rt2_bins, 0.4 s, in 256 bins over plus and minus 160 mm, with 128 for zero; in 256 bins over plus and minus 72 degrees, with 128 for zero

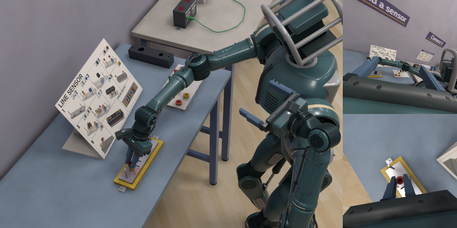R 637 82 70, 37 26 -89, 59 -80 1, 20. L 235 266 532, 59 -80 -7, -78 -59 20, 110. Base. Camera 493 1111 1388, -1 -69 -72, -100 8 -6

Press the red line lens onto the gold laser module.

0 128 128 138 128 128 128 175 128 128 128 128 128 128 0 128 128 128
